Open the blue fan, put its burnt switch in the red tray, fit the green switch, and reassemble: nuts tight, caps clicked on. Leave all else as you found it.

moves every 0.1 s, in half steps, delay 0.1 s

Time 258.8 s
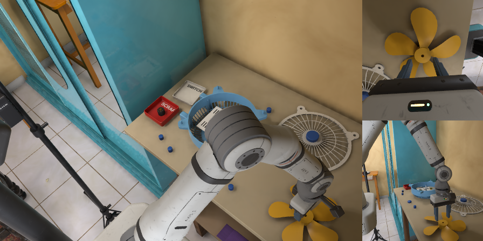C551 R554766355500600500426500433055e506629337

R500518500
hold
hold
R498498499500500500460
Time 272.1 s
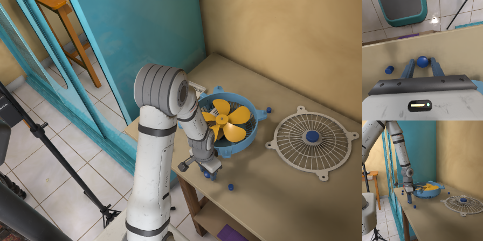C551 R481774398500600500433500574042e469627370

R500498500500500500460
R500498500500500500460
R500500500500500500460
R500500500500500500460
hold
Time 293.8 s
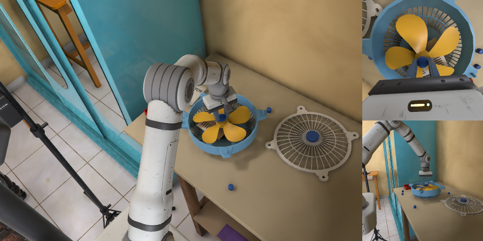C551 R498753445500600499404500470027e471635379

R500500500503544499510
R500500500500522500500
hold
hold
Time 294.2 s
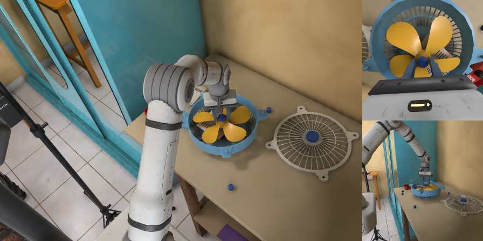C551 R498753445500600500400500499037e472635379

hold
R500498500
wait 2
R500500500500470500500
R500500500500440500500
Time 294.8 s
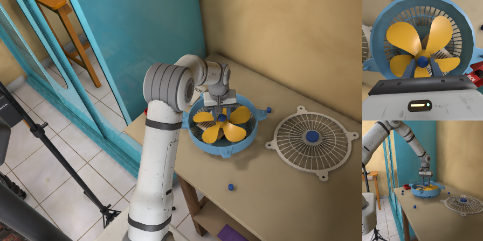C551 R498753445500600500400500497037e471635379

R500500500501416498500
R500500500501404498500
R500498500500398500500
R500500500500398500500
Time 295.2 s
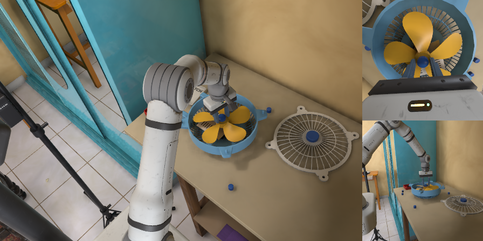C551 R498753445500600500421500439037e471635378

R500500500500398500500
R498500499500398500500
R500498500498398499500
R500500500499396497500
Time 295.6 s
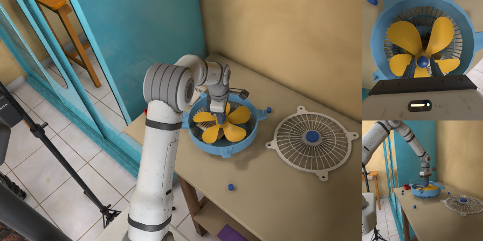C551 R498753445500600500483500401037e472635378

R500500500501396498500
R500500500500398500500
R501498498500398500500
R500500500500396500500
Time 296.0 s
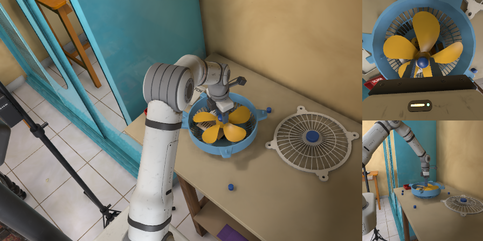C551 R498753445500600500555500416037e471635379

R498500499500396500500
R500500500499400497500
R500500500499410497500
R500498500500426500500
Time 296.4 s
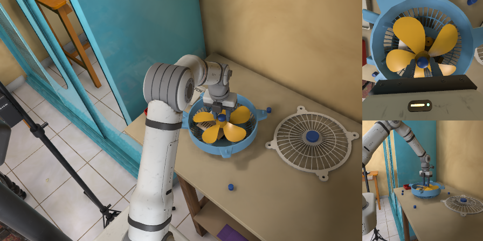C551 R498754445500600500594500467037e471635379

R500498500500456500500
R500500500500484500500
hold
R500500500500500500463
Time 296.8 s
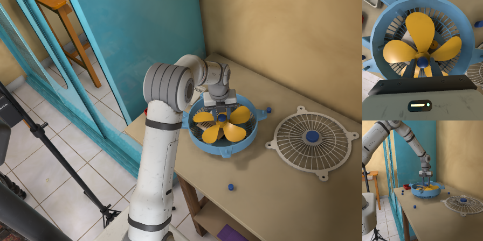C551 R498753445500600500600500502037e471635379

hold
hold
hold
hold
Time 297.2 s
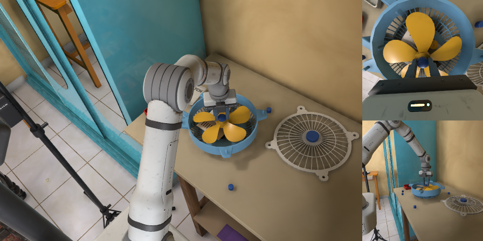C551 R498753445500600500600500502028e471635379

hold
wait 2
R500500500500528500500
R500500500500560500500
R500500500500582500500
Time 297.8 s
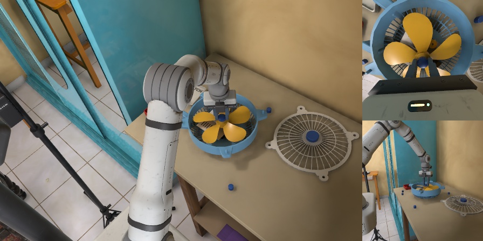C551 R498753445500600500599500488027e471635379

R500502500500592500500
R498502499502598501500
R498502499501600503500
R498504499501600503500
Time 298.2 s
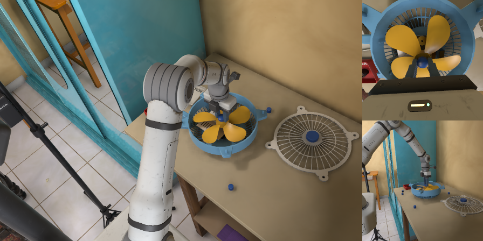C551 R498753445501600500570500429027e471635379

R498504499501600503500
R497504501501598503500
R497506501502598501500
R497506501502600501500
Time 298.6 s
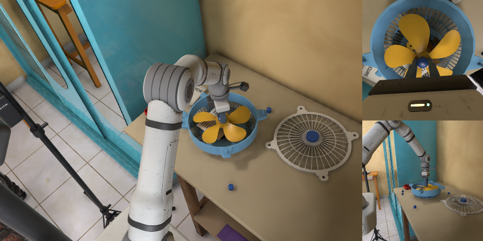C551 R498754445501600499506499400027e471635379

R497506501502600501500
R499508502502594501500
R499508502503584502500
R499508502503564502500
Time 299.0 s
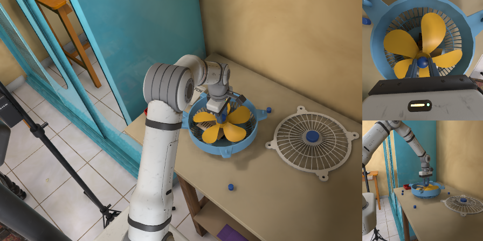C551 R498754444501600499441500419027e471635379

R499508502502542501500
R499508502500520500500
hold
R499508502500504500500
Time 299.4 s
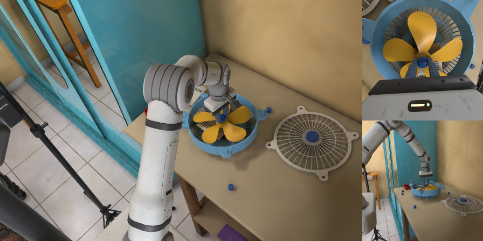C551 R498754444500600500423500436027e472635379

hold
hold
R499504502
R499500502500502500515
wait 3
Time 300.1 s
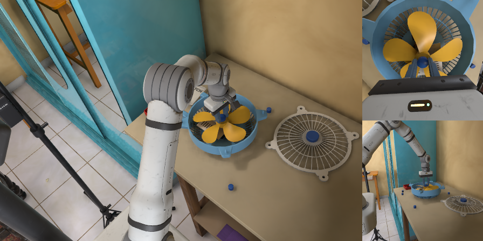C551 R498754445500600500422500437033e471635379

R500496500
R500484500
R503470499502500501516
R512454496500496500500
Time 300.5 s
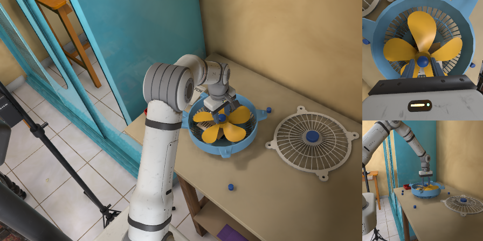C551 R498752445500600500422500437042e471634378

R526446492500492500500
R558462486500480500500
R588484479500470500500
R607498474500466500500
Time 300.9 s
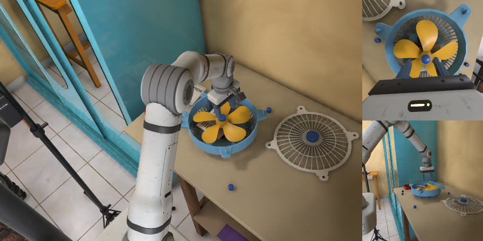C551 R504743443500600500427500432058e473631374

R612500474500464500500
R610500473499462497500
R610500473499462497500
R610500473500462500500
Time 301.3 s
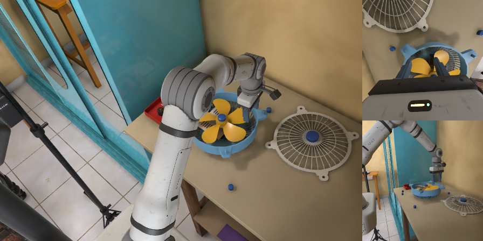C551 R527743437500600500447500415058e484634372

R610500473500462500500
R612502474499462497500
R610506473499464497500
R608516472500464500500
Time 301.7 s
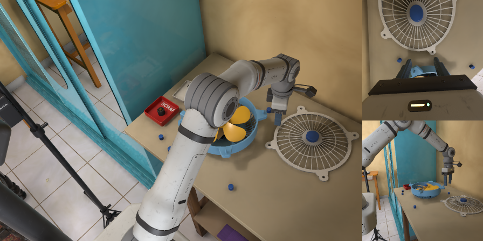C551 R550743432500600500472500404058e495640370

R604526475500464500500
R590544480501470498500
R569556483499478497500
R540552492499486497500
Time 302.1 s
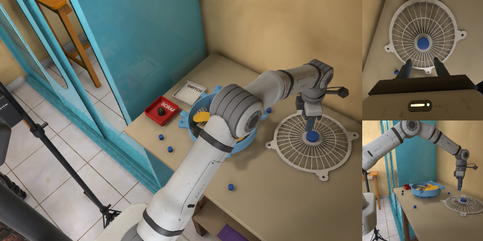C551 R571749426499600500497500400058e508651370

R515538498
R503518499
hold
hold
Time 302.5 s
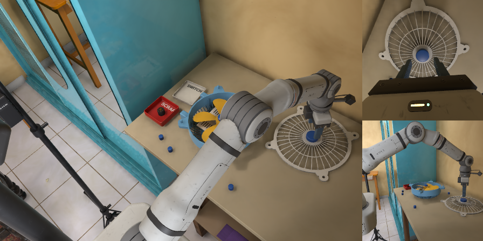C551 R577757425500600500503500400058e513658371

hold
R497510501
R499524502
R499540502
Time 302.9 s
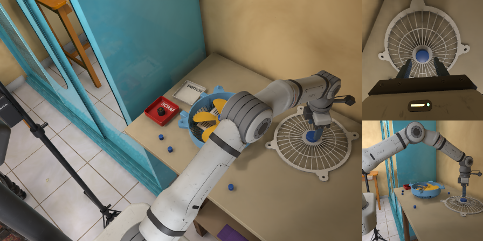C551 R577759425500600500503500400058e513658371

R499544502
R498540499
R500528500
R500516500
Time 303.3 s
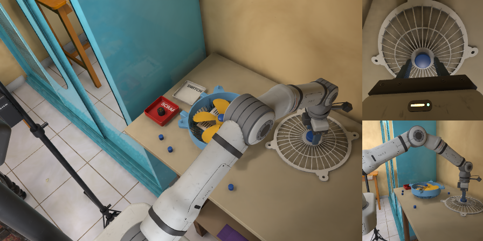C551 R576767425500600500503500400058e514662372

hold
hold
R498498499500500500460
R500498500500500500460
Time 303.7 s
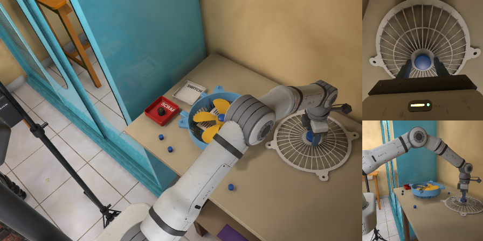C551 R577768425500600500503500400058e515664373

R500500500500500500460
R500500500500500500460
R500500500500500500490
R500500500500500500490
R500498500500500500490
R500488500
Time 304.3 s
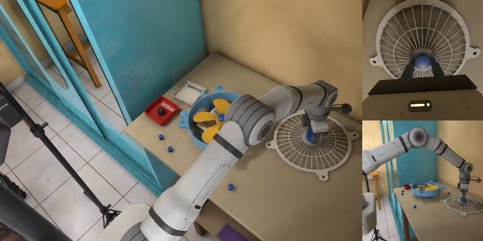C551 R577768425500600500503500400042e515663373

R498470499
R496440500
R493416500
R484400504
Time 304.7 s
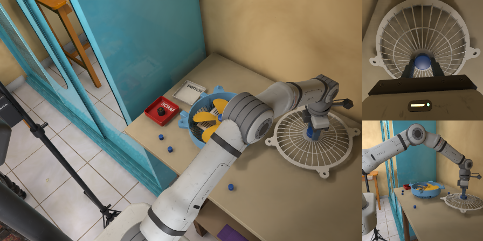C551 R576760425500600500503500400042e513660372

R471396506
R454400510
R441408513
R424426517
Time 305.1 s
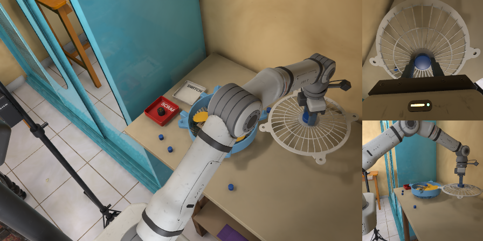C551 R569739427501600500503500400042e506648369

R410446520
R399468523
R394482524
R392492523
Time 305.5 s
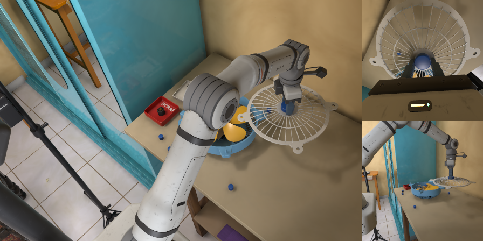C551 R550729432501600500503500400042e494637367

R392498523
R391500525501502503500
R391498525
R393498526
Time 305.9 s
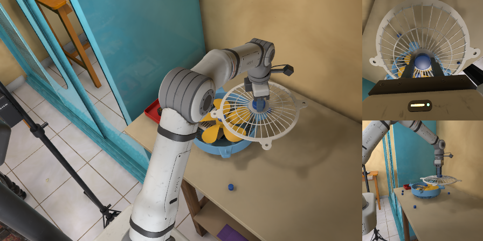C551 R527729437500600500502500400042e482630367

R394498524
R399500523
R410498520
R432498515
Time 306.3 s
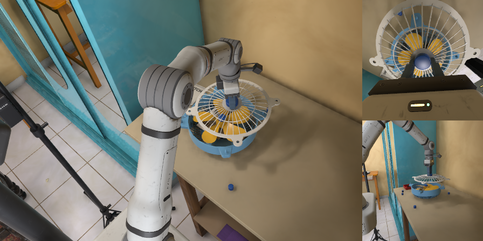C551 R506729443500600500502500400042e472626368

R459498510
R482498503
hold
hold
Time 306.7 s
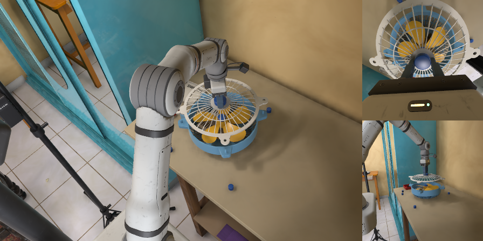C551 R498729444500600500502500400042e467626368

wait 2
R500500500
R500506500
R500516500
R500530500
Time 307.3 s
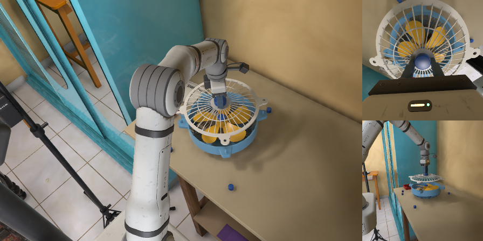C551 R498729444500600500502500400042e468626369

R500546500
R500552500
R499544502500502500500
R498532499
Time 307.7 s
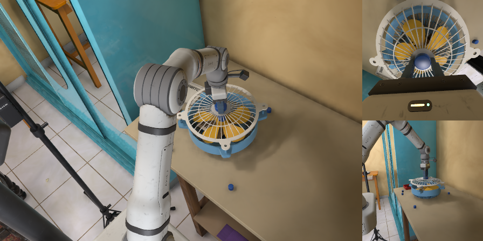C551 R498738445500600500502500400042e469628372

R498524499
R500514500
R500506500
hold
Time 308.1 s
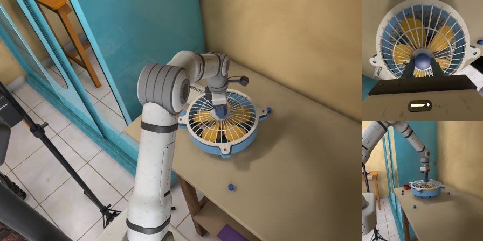C551 R498744445500600500501500400042e470631374

hold
hold
R500504500
R500508500
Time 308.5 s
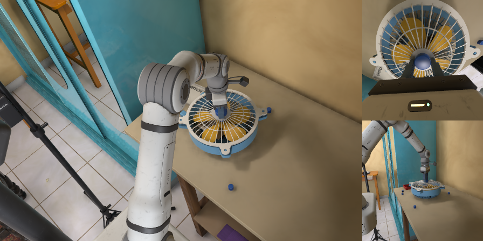C551 R498744445500600500501500400042e470631374

R500512500
R500510500
R500506500
hold
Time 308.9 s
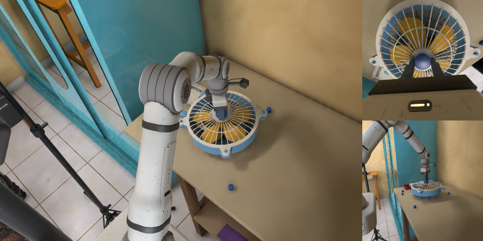C551 R498746445500600500501500400042e470631375

hold
R500502500500500500516
hold
hold
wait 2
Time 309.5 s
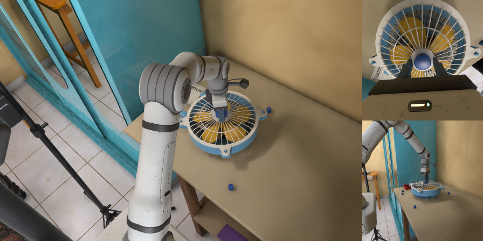C551 R498747445500600500501500400058e470632376

hold
R500492500
R500480500
R497464498500498500475
R489452495
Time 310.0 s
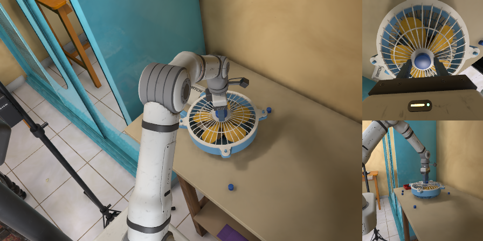C551 R498745445500600500501500400058e470631375

R471460490500494500500
R446478481500486500500
R421494473500480500500
R403500467500476500500
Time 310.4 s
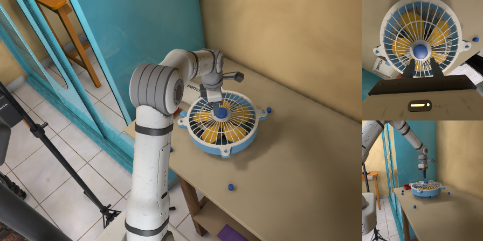C551 R492737443500600500507500400035e466626370

R395502464500474500500
R394502463500472500500
R395510464500474500500
R397524465499474502500
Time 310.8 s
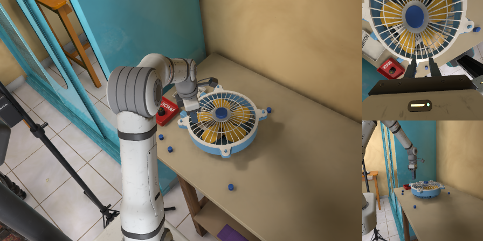C551 R470738436501600500525500403033e456621364

R407546469499476502500
R422568474499480502500
R443584479499486502500
R463590487500492500500
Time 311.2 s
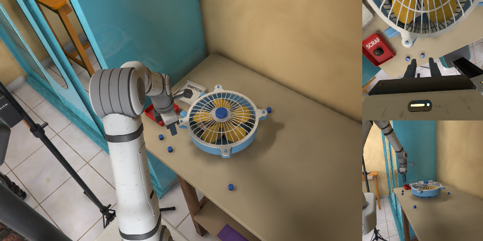C551 R451747429500600500541500409033e448621365

R481578493500496500500
R492554498
R498528499
R500512500
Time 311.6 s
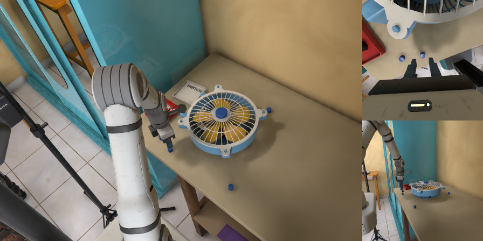C551 R446763428500600500545499411033e445627375

hold
hold
hold
hold
R502508501
